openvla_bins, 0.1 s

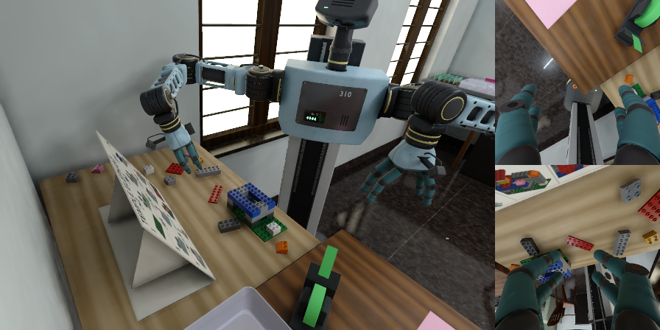R -175 -9 880, 30 73 61, -30 -54 79, 45, tips 18 -31 131, 19 31 131, -19 30 131, -19 -30 131. L 344 66 648, -8 84 53, -100 -6 -4, 112, tips 19 66 131, 19 -66 131, -19 -66 131, -19 66 131. Base. Camera 624, 8 -84 -53

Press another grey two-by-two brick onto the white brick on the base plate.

115 125 132 126 155 142 103 128 128 128 128 128 128 128 128 128 128 128 128 128 128 128 128 128 128 255 128 128 128 128 128 128 128 128 128 128 128 128 128 128 128
